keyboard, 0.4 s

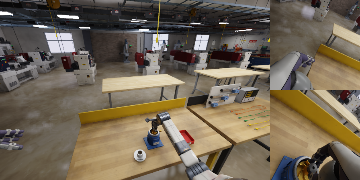R 159 631 649, 0 100 1, -9 -1 100, 15, tips 14 31 124, 24 62 126, 6 60 124, -10 42 56, -22 42 51. L -441 329 285, 61 58 53, 72 -14 -68, 96, tips 15 12 123, 21 -106 124, 4 -106 125, -13 -107 122, -28 -104 102. Base. Camera 1643, 0 40 92, 100 0 0

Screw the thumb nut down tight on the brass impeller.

R> e13 x15
